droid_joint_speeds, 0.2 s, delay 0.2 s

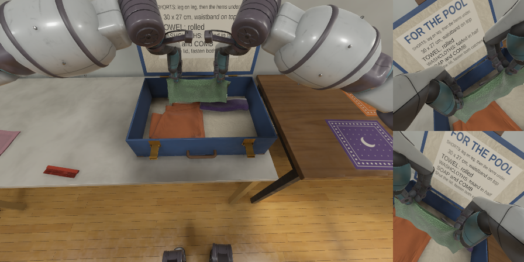R joints 97 44 -65 120 53 -90 65, 686 -90 290, -1 4 -100, 100 6 -1, 1, tips 23 50 151, 30 71 154, 6 71 154. L joints 109 46 -79 120 56 -83 71, 688 80 292, 0 -4 -100, -100 7 0, 2, tips 23 -50 151, 31 -73 154, 6 -73 154. Torso joints 473. Base. Head 0 54. Camera 192 0 624, 58 0 -81, 0 -100 0

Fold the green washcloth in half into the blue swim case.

[-0.01, 0.01, 0.00, -0.01, 0.00, 0.01, -0.01, 1.00, 0.000, 0.000, 0.000, 0.000, 0.000, 0.000, 0.000, 0.000, 0.000, 0.00, -0.01, 0.00, -0.01, 0.00, 0.00, 0.00, 1.00, 0.000, 0.000, 0.000, 0.000, 0.000, 0.000, 0.000, 0.000, 0.000, 0.000, 0.002, -0.109, 0.00, 0.00, 0.00]
